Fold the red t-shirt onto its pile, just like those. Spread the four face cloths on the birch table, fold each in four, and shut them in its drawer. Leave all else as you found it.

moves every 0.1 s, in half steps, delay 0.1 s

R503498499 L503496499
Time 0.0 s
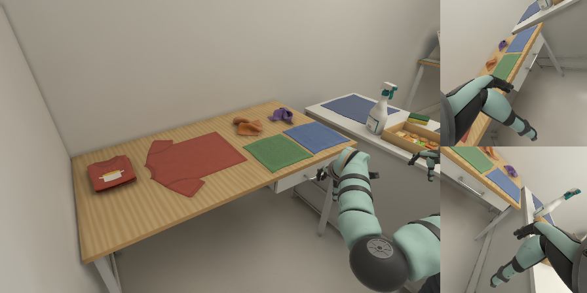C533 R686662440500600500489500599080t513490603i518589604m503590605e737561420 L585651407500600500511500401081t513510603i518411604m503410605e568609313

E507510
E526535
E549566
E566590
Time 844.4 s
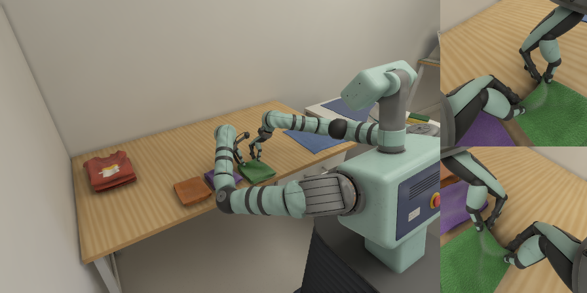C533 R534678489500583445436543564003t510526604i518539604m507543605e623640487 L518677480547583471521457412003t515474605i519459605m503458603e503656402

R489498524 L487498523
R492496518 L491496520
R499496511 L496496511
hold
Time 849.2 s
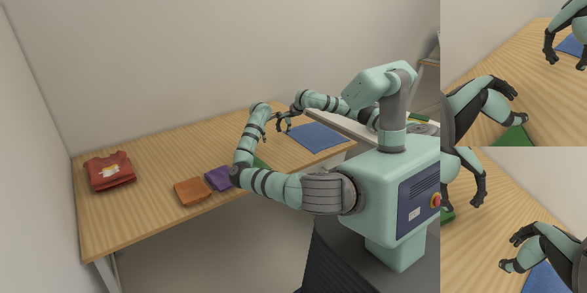C533 R573659520495598479443515581038t513514604i518565605m504565605e661632502 L544659504528596496540485410038t513486604i517435605m504436605e515647423

R577496538509502496500 L560494529506498506500
R572496535509502496500 L556496527504498505500
R566496534507502495500 L553498525504498505500
R562498532506502497500 L549498523504498505500
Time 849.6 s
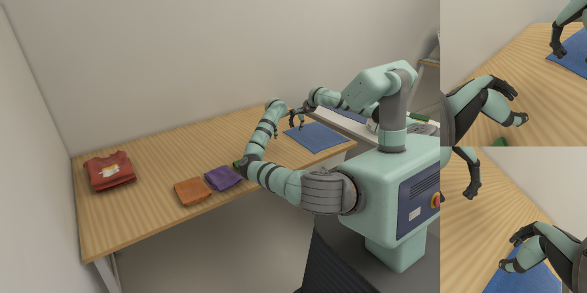C533 R591659529497599486445510583038t513514604i518565605m504565605e676631502 L557659511523597499543489410038t513486604i517435605m504436605e524645431

R562500532508502498500 L546500523504496505500
R562500532509502496500 L548500524504498505500
R562502532507502495500 L546502523504498505500
R560504531507504495500 L545504523505498503500
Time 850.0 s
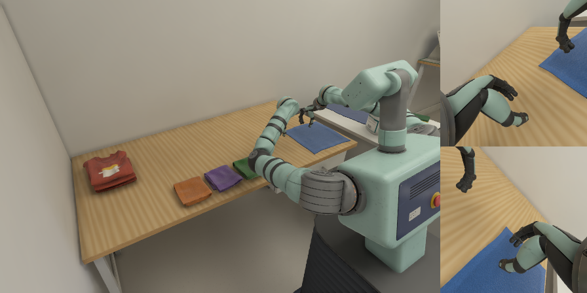C533 R605660538499600492446506584038t513514604i518565605m504565605e688630499 L568660518519598502545493411038t513486604i517435605m504436605e533642437

R559506530507504495500 L543504522505498503500
R555504528506502497500 L541504521503498504500
R555504528506502497500 L541506521503498504500
R553506527506502497500 L539506520503498502500
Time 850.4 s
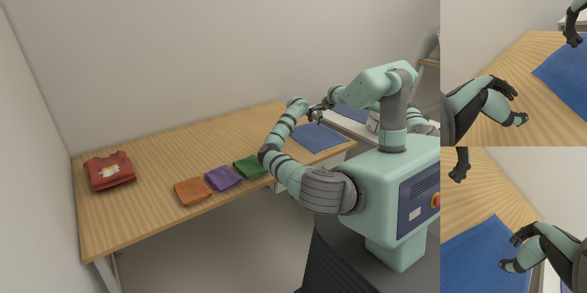C533 R618662545502600497448504586038t513514604i518565605m504565605e697629496 L578662524516599504546496412038t513486604i517435605m504436605e543640441

R552506526506502497500 L538506519503498502500
R549508523506502497500 L536506518503498504500
R547508522506502497500 L534508517503498504500
R545506523505502496500 L532508516
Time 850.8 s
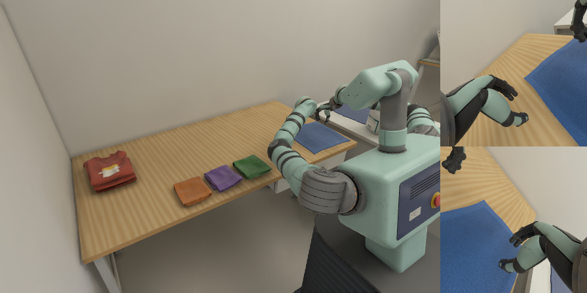C533 R630664552504600501450501586038t513514604i518565605m504565605e704629492 L587664529514599506548498412038t513486604i517435605m504436605e552637444

R541506521505500496500 L530506516503500502500e538476510
R538506519505500496500 L526506515e535470508
R536506518504502497500 L524506511502498501500e538472505
R534504517504502497500 L520504509e539478503
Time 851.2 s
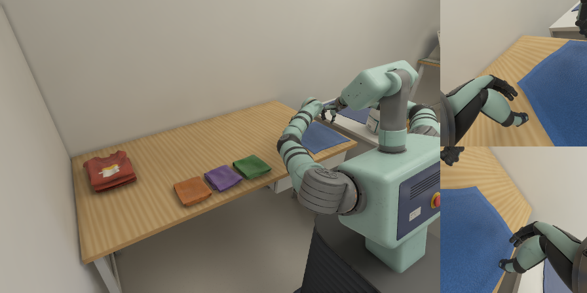C533 R640666557507600505450499587038t513514604i518565605m504565605e708628490 L594666533512599507548500412038t513486604i517435605m504436605e561632445

R527504513 L517502507
R515502506
L500496496
hold
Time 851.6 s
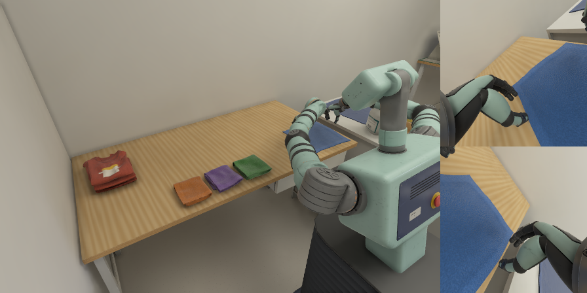C533 R646668561508600506451499587038t513514604i518565605m504565605e710628489 L597668536512599507549501413038t513486604i517435605m504436605e567629446

L498496495
hold
hold
hold
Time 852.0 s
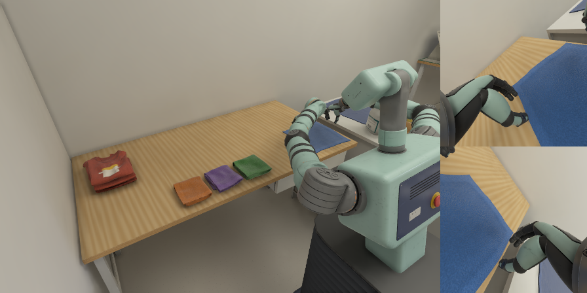C533 R646668561508600506451499587038t513514604i518565605m504565605e710628488 L597668536512599508549501413038t513486604i517435605m504436605e567629446

R497496496 L498496492
R496496495 L496496491
R496496495
hold
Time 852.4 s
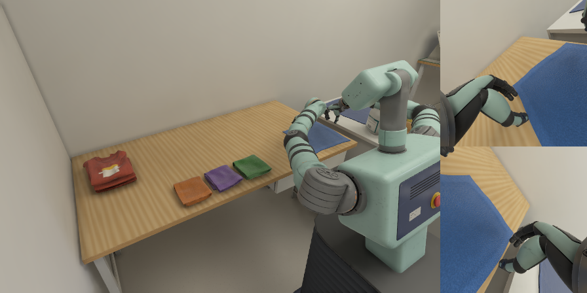C533 R646668560508600506451499587038t513514604i518565605m504565605e710628489 L597668535512599508549501413038t513486604i517435605m504436605e566630446

hold
R499502497 L501504494
R501510498 L501512494502500501500
R502518497 L500518496e504500500
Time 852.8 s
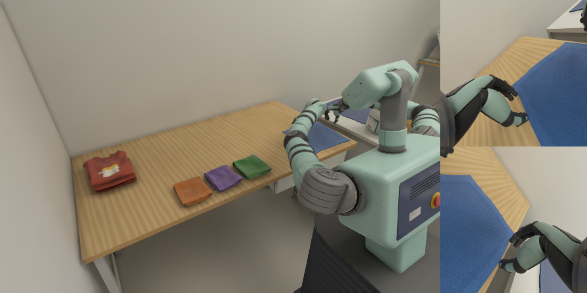C533 R645669560508600506451499587038t513514604i518565605m504565605e710628489 L597669535512599508549501413038t513486604i517435605m504436605e566630446

R502520497 L500520496e507496499
R502522497 L502522497e510498499
R502522497 L503524495e512500500
R504524497502500501500 L503522495e512504500
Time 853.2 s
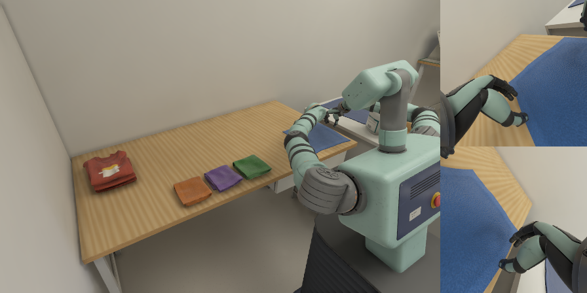C533 R646674560508600506451499587038t513514604i518565605m504565605e710630488 L598675535511599508549502413038t513486604i517435605m504436605e566630446

R503520499 L500520496e514504499
R501516498 L500518496e514504499
R500514496 L501512494e513502498
L501506494e510502499
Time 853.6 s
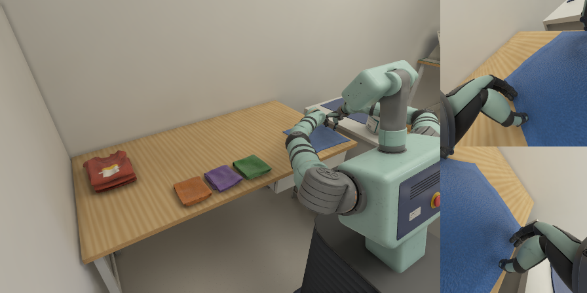C533 R646680560507600506451498587038t513514604i518565605m504565605e710633488 L598680535511599508549502413038t513486604i517435605m504436605e567631446

Le509500500
L498496495
hold
R499496497 L498496495
R501500498 L498498495
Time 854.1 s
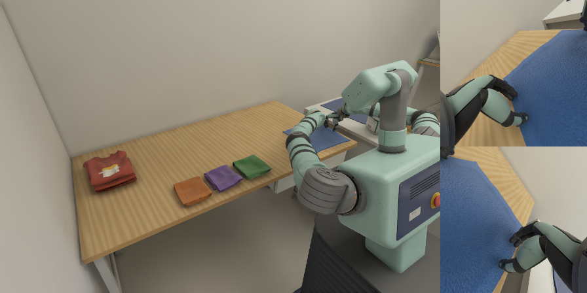C533 R646680560507600507451498587038t513514604i518565605m504565605e710633488 L599680535511599508549502413038t513486604i517435605m504436605e568631446

R501502498 L500500496
R499502497 L500500496
R499502497 L498500495
R499500497 L498500495
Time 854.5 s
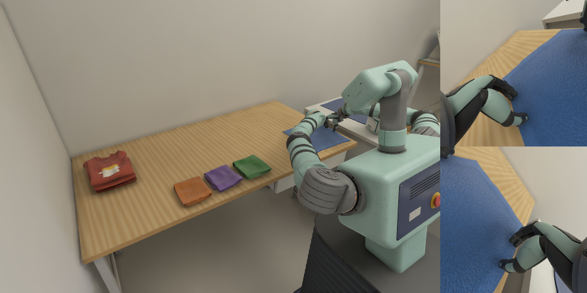C533 R647681561507600507451498587038t513514604i518565605m504565605e710634488 L599681536511599508549502413038t513486604i517435605m504436605e568631446

R499500497 L498500495
R501502498 L498500495
R501502498 L500502496
R499504497 L500502496
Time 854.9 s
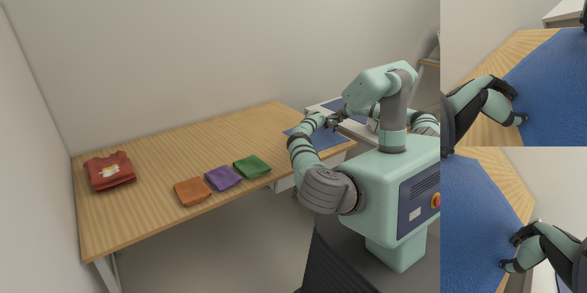C533 R647682561507600507451498587038t513514604i518565605m504565605e710634487 L599682536511599508549502413038t513486604i517435605m504436605e569632445

L500502496
hold
hold
Rt500503500i500497500m500498500 Lt500498500i500502500m500502500
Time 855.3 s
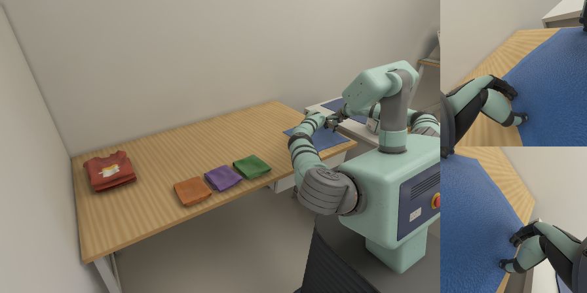C533 R647682561507600507451498587038t513514604i518565605m504565605e710635488 L599682536511599508549502413038t513486604i517435605m504435605e570632445

Rt500505500i500495500m500495500 Lt500495500i500504500m500504500
hold
Ri500495500m500495500 Li500505500m500504500
Rt500504500i500495500m500495500 Lt500496500i500504500m500504500
Rt500504500i500495500m500495500 Lt500496500i500504500m500504501
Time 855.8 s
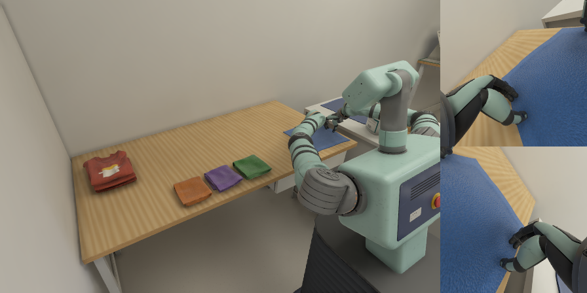C533 R647682560507600507451498587031t512517604i518561605m504559605e710635488 L599682535511599508549502413031t513482604i517440605m504439605e570632445

Ri500495500m500495500 Li500505500m500504501
R501502498t501504500i500495500m500495500 Lt500496500m500504501
Rt501505500i500495500m500495500 Lt500496500i500505500m500505500
Ri500495500m500495500 Lt500495500i500505500m500505500
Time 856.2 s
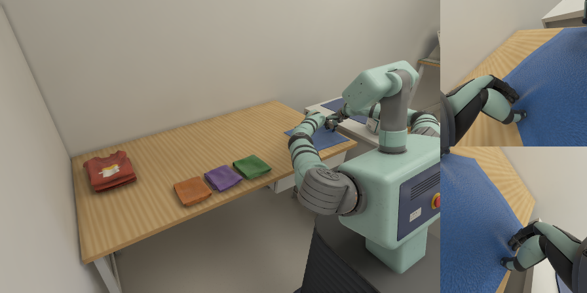C533 R647682560507600507451498587023t512519604i518556605m504554605e710635488 L599682536511599508549502413023t513480605i517444605m504444605e570632445

Rt500505500i500494500m500495500 Lt500495500i500505500m500505500
Rt500505500i500494500m500495500 L497500496t499495500i500505500m500504500
Rt500505500i500494500m500495500 Lt499495500i500505500m500504501
Rt500505500i500493500m500495500 L497502496t499495500i500505500m500504501
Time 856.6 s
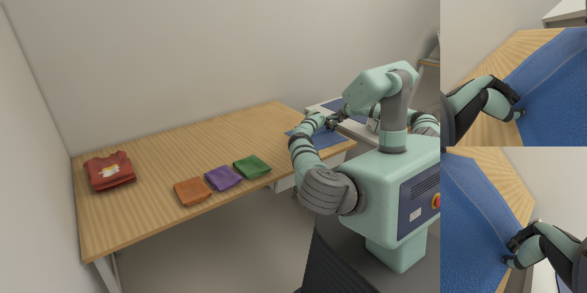C533 R647682561507600507451498587013t512523605i518550606m504548606e710635488 L599682536511599508549502413013t513475605i517450606m504449605e570632445

Rt501506500i500493500m500494500 Lt500494500i500506500m500504501
Rt501506500i500492499m500494500 Lt500494500i500506500m500505500
Rt500506500i500492498m500494500 Lt500493499i500507499m500505500
Rt500507499m500495499 Lt499492499i500507498m500505500
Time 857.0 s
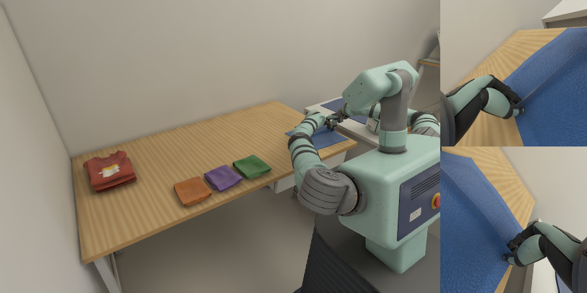C533 R647682561507600507451498587004t512527605i518544606m504543606e710635488 L599682536511599508549502413005t513472605i518455606m504454605e570632445

Rt501510498i499493498m500496498 Lt499496499i500507498m500505500
Rt503523491i498485493m501491495 L500500496t500490497i500507498m500502499
Rt504534483i497478488m501487492 Lt502476490i498516493m500507496
Rt505537480i497476486m501486492 L497502496t504465482i497523488m500510493
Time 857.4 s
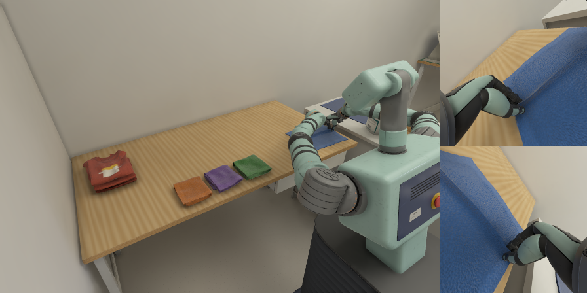C533 R647682560507600507451498587001t512528605i518541605m505541606e710635488 L599682535511599508549502413002t513472606i518457606m504456606e570632445

L497502496t504462479i496525486m500512493
Lm501510494
Rm501487492
hold
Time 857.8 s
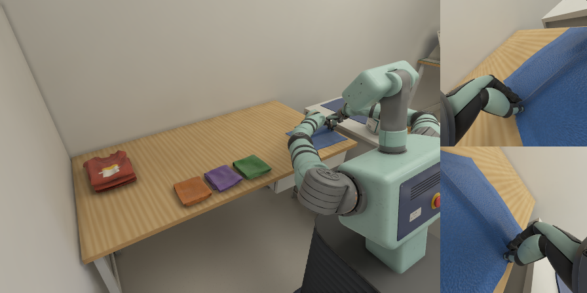C533 R647682560507600507451498587000t513529605i518541605m503540606e710635488 L599682535511599508549502413000t514469605i518457606m504458604e570632445

L499502497
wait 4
L497504496
hold
R498504499 L497502496
hold
hold
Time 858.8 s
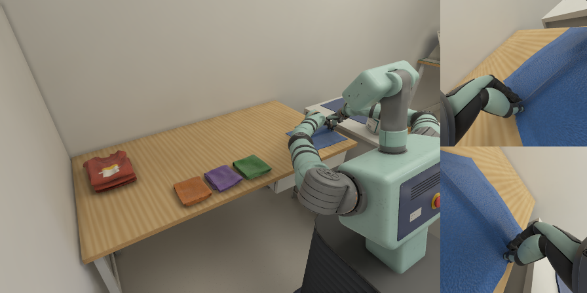C533 R647682560507600507451498587000t513529605i518541605m503540606e710635488 L599682536511599508549502413000t514469605i518457606m504459604e570632445

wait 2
R497488496497500501500 L496488495
R494474494494500499500 L492472493497500498500e486478504
R490462492495500497500 L490462490495500497500t504464480e484466505
R490456490497500498500i496476486 L488458484497500498500e482470504
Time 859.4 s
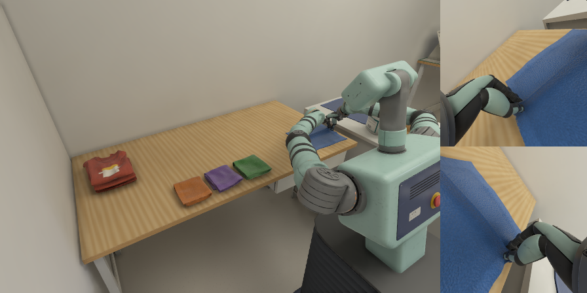C533 R646679560508600504451501587000t513529605i518541605m503540606e709634488 L598679536512599507549500413000t514469605i518457606m504458604e568630446

R489456487497500498500 L487456482497500498500e480480503
R487458486494500499500 L486458483495500497500
R485462485494500499500t505536481m501487492 L484462484495500497500
R482464483497500498500 L481464480497500498500
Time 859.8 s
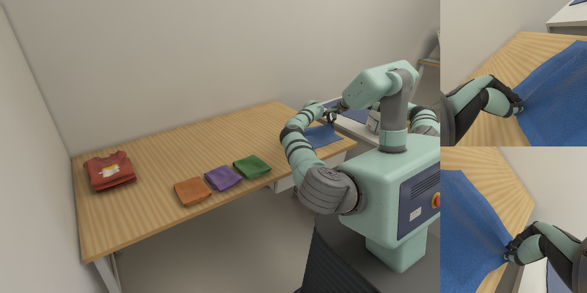C533 R643670557509600499451505587000t513529605i518540605m504540606e708629490 L595669532514599503549496413000t514469605i518457606m504458604e560623446

R479462477497500496500 L480464475497500498500
R478460470m501486492 L476462469496500500500
R476462464497500498500 L476462461496500500500
R474462460 L476462457
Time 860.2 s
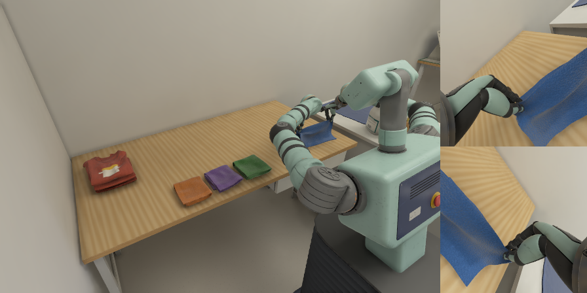C533 R639663552511599498451507587000t513529605i518540605m504540606e707626491 L591663527515599501549494413000t514469605i518457606m504458604e552621446

R471466457498500499500t504537480 L471466454496500500500
R470468451497500498500 L470470451
R468474450 L469474449496500500500
R466480449496500500500 L467478448494500499500
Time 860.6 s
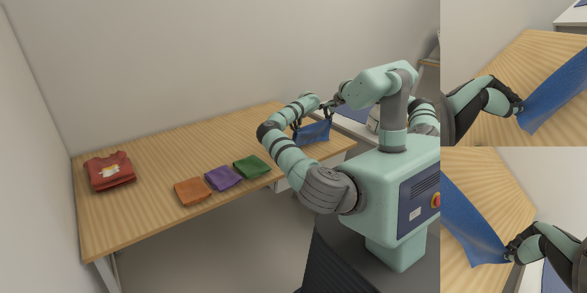C533 R632656543512599496451509587000t513529605i518540605m504539606e705622492 L585656517515599499549492413000t514469605i518457606m504458604e540617443

R465484448496500500500 L464484446
R459486445497500498500 L459488445496500500500
R451488443497500498500 L454490443494500499500
R448490441496500500500 L448490437494500499500
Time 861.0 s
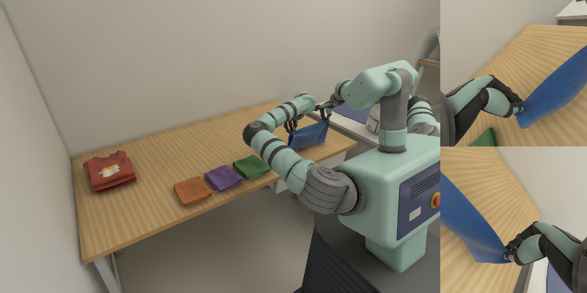C533 R624653531513599494451512587000t513529605i518540605m504539606e702620494 L576653506515599496549489414000t514469605i518457606m504459604e527615437

R445490438494500499500 L445490435494500499500
R445490435 L445490435494500499500
R446490436497500498500 L447492434494502499500
R451492436494500499500 L454494435494500499500
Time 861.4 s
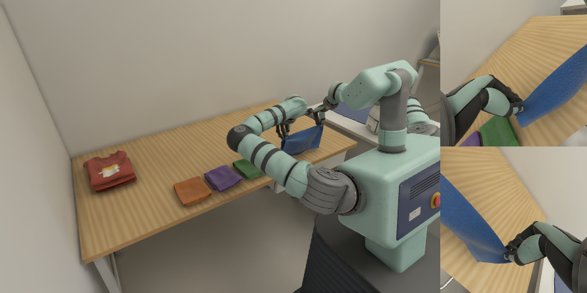C533 R612652518514599491451515586000t513529605i518540605m504539606e692619498 L564651492516598493549486414000t514469605i518457606m504459604e513613427

R461492439494500499500 L462494437494500499500
R473494442494500499500 L473494442492500498500
R491496447494500499500 L489496446492500498500
R505496450495500497500 L506498448491500500500
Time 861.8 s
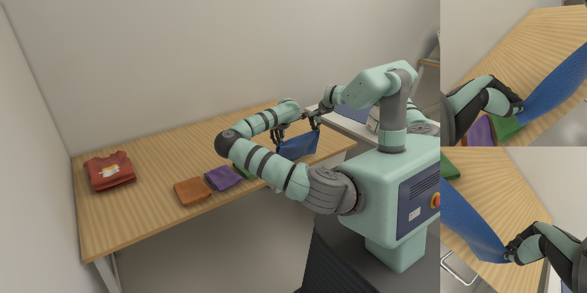C533 R604651505515598487452519586000t513529605i518540605m504539606e683615501 L557651478517598489548482414000t514469605i518457606m504459604e503610417

R523500442491500495500e501492498 L524502440489500499500
R535508433487500495500 L535508433487500495500
R538516432488500493500 L538514432487502495500
R533522441490500494500 L533520441489502496500
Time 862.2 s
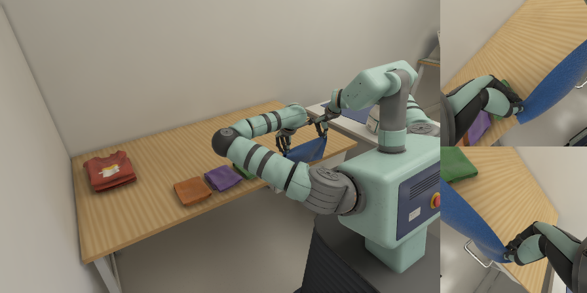C533 R610653491518596480453526584000t513529605i518540605m504539606e684613500 L563653464519596481548474416000t514469605i518457606m504459604e502606413

R521536462493500496500 L521538462492500498500
R510552483 L510554483
R502564497 L502564497498500499500
R497564505498500499500e499560502 L497564505498500499500e497564505
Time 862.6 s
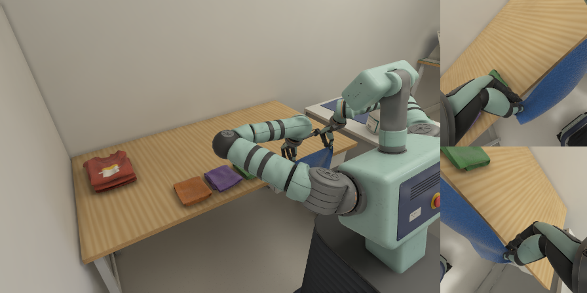C533 R613663484521595477453531583000t513529605i518540605m504539606e686615500 L567663457520595477547470417000t514469605i518457606m504459604e502609414

R485554526496500500500 L485554526497500498500e498562503
R474542547493502501500 L475542545494502499500
R472528551495504502500 L469528556494504503500
R477516545495506504500 L470516559499508506500
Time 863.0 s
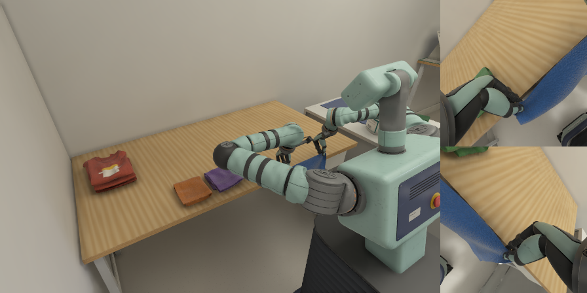C533 R609674491521594472454535582000t513529605i518540605m504539606e685627501 L563674465521594473546466418000t514469605i518457606m504459604e502621415

R482508540495508509500 L471508560501514510500
R482504536497512510500 L471504560502518513500
R486504533497514510500 L473502561502520513500
R487504532495514509500 L473502561502522513500
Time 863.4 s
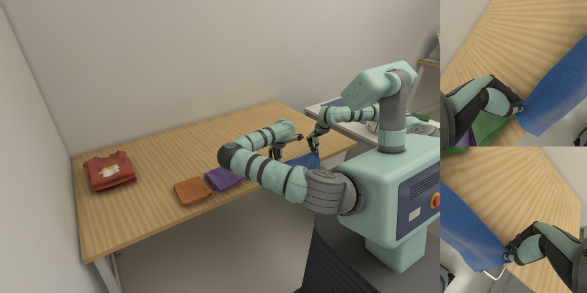C533 R605677500513593467459536584000t513529605i518540605m504539606e684631500 L556677478510595470539469413000t514469605i518457606m504459604e505624419

R487502527496512507500 L476502560503522511500
R489500524500512504500 L476500560504522509500i496525486
R491500520500514504500 L479498559505522507500
R491500520498514503500 L481498558506522506500
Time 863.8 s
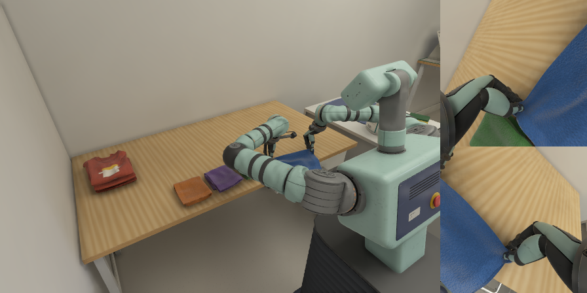C533 R602678507506593464466536587000t513529605i518540605m504539606e683633500 L550678492498596470526472408000t514468605i518457606m504459604e509628424

R494500519498512503500 L485498556506522506500
R496498516498514503500 L488498555506522506500
R496498511500514504500 L489496553506522506500
R495500509501512503500 L491496550506522506500
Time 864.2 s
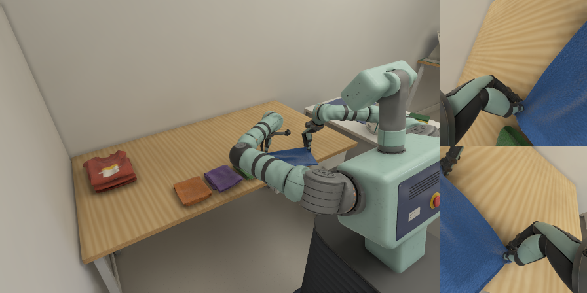C533 R600679511499592462474537589000t513529605i518540605m504539606e682633500 L547679505490596474511475404000t514468605i518457606m504459604e515630429

R495500509499512502500 L493496546506520506500
R495498509498512503500 L496496544507520504500
R497498505498512503500 L497496542507520504500
R498500503501512503500 L499498538506520506500
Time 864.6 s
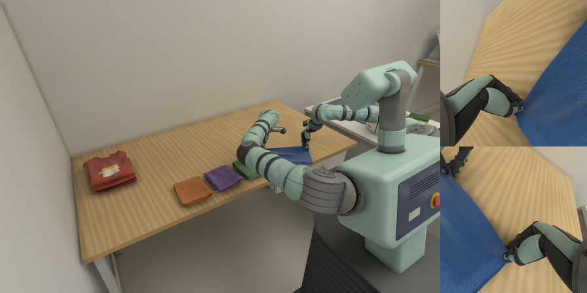C533 R599679513493592461482537591000t513529605i518540605m504539606e681634501 L545680516484596479497478402000t514468605i519457606m504459604e522632433

R496500503501512503500 L500498537506520506500
R496498503499510502500 L501496535505518503500
R498498503499510502500 L503496531505516503500
R499498502501510503500 L504498530505516503500
